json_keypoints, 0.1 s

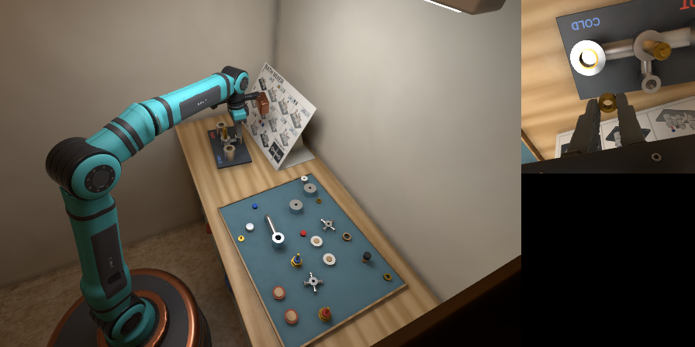R 750 160 128, 0 -1 -100, 39 92 -1, 20. Camera 214 -563 825, 46 51 -73, 74 -67 0
{"arm": {"points": [749.6, 161.6, 248.3, 741.9, 141.9, 128.5, 757.5, 178.9, 128.1]}}

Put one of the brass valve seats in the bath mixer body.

{"arm": {"points": [760.7, 229.0, 256.5, 755.0, 215.0, 136.5, 767.2, 242.6, 136.5]}}
